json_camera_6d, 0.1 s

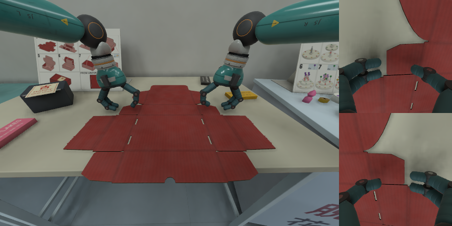R 171 -22 422, -14 81 57, 99 11 8, 48, tips 0 -33 130, 12 32 130, -12 32 130. L -171 -20 428, 14 81 57, 99 -12 -8, 51, tips 0 36 133, 12 -32 131, -12 -32 131. Base. Head 0 35. Camera 244, 0 -82 -57
{"right": {"position": [0.171, -0.022, 0.422], "rotation": [-0.001, -0.571, 0.821, 0.990, 0.113, 0.079], "gripper": 0.048, "thumb": [0.000, -0.033, 0.130], "index": [0.012, 0.032, 0.130], "middle": [-0.012, 0.032, 0.130]}, "left": {"position": [-0.171, -0.020, 0.428], "rotation": [-0.004, -0.571, 0.821, 0.990, -0.120, -0.079], "gripper": 0.051, "thumb": [0.000, 0.036, 0.133], "index": [0.012, -0.032, 0.131], "middle": [-0.012, -0.032, 0.131]}, "base": [0.000, 0.000, 0.000], "head": [-0.001, 0.610]}

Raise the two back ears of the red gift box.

{"right": {"position": [0.169, -0.011, 0.434], "rotation": [-0.004, -0.579, 0.816, 0.991, 0.110, 0.083], "gripper": 0.048, "thumb": [0.000, -0.033, 0.129], "index": [0.012, 0.032, 0.130], "middle": [-0.012, 0.032, 0.130]}, "left": {"position": [-0.170, -0.011, 0.433], "rotation": [-0.004, -0.572, 0.820, 0.990, -0.118, -0.078], "gripper": 0.048, "thumb": [0.000, 0.034, 0.131], "index": [0.012, -0.031, 0.130], "middle": [-0.012, -0.032, 0.130]}, "base": [0.000, 0.000, 0.000], "head": [-0.001, 0.610]}
